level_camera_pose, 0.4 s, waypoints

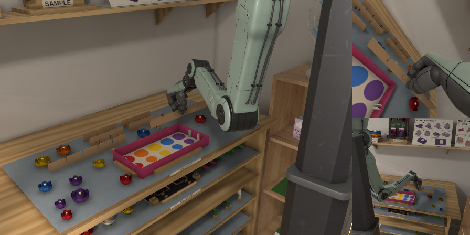R 14 552 1303, 15 96 26, -72 -8 69, 0, tips 20 47 148, 31 64 150, 8 63 150, -14 52 67. Base. Camera 1506, 0 41 91, 100 0 0
R503638576515596526428492569000t500500500i500500500m500500500r500500500 B500500500

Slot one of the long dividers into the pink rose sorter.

R488638539515596524430493571000t502516494i498492497m499492496
